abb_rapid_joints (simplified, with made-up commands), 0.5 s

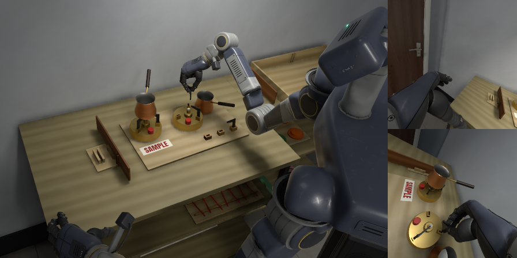R joints 39 45 -2 75 29 -95 -43, 540 -443 153, -1 -1 -100, 97 26 -1, 0, tips 15 40 124, 23 54 125, 6 54 125, -10 42 56, -22 41 51. L joints 43 32 -2 100 61 -89 10, 521 310 268, 31 -72 -62, -95 -24 -20, 96, tips 15 12 123, 21 -106 124, 4 -106 125, -13 -107 122, -28 -104 102. Torso joints 577. Base. Camera 160 736 1052, 21 -72 -67, -93 -35 8
T_ROB_R: MoveAbsJ [39.0,45.4,-2.1,75.4,29.2,-95.3,-43.0], v10, fine, tool0;
T_ROB_R: g_MoveTo 0.0;
T_ROB_R: Set_thumb [15.0,39.8,123.9];
T_ROB_R: Set_index [23.3,54.3,125.0];
T_ROB_R: Set_middle [5.7,53.9,125.2];
T_ROB_R: Set_ring [-10.0,42.0,56.2];
T_ROB_R: Set_little [-21.8,41.4,50.9];
T_ROB_L: MoveAbsJ [42.5,31.6,-1.7,99.5,60.5,-88.9,10.3], v10, fine, tool0;
T_ROB_L: g_MoveTo 96.0;
T_ROB_L: Set_thumb [15.0,12.0,123.1];
T_ROB_L: Set_index [21.1,-105.6,124.2];
T_ROB_L: Set_middle [4.0,-106.2,125.3];
T_ROB_L: Set_ring [-12.6,-106.9,121.5];
T_ROB_L: Set_little [-28.1,-104.4,102.2];
Set_torso [577.3];
Set_base [0.0,0.0,0.0];

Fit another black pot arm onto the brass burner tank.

T_ROB_R: MoveAbsJ [39.8,46.8,-2.2,70.0,31.9,-94.1,-49.4], v50, fine, tool0;
T_ROB_R: g_MoveTo 0.5;
T_ROB_R: Set_thumb [16.2,53.2,119.0];
T_ROB_R: Set_index [22.6,48.2,122.4];
T_ROB_R: Set_middle [5.4,47.4,122.2];
T_ROB_R: Set_ring [-10.5,41.5,56.9];
T_ROB_R: Set_little [-21.4,41.4,50.8];
Set_base [0.1,0.0,0.0];
